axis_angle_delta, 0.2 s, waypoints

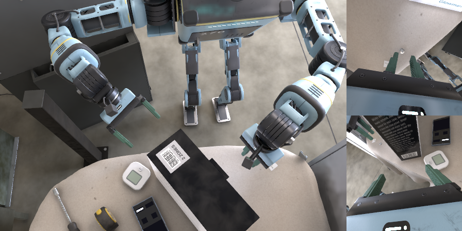R 504 -333 128, 48 56 -67, 63 -75 -18, 108. L 616 -19 81, 6 -12 -99, -88 -48 1, 32. Camera 828 -241 919, -41 1 -91, 10 99 -4

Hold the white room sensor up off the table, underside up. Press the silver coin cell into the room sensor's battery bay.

right position: 4.4 -1.8 -1.9; rotation: -0.62 -0.38 0.69 6.5
left position: 0.2 0.3 -3.5; rotation: 0.89 0.44 0.15 6.7
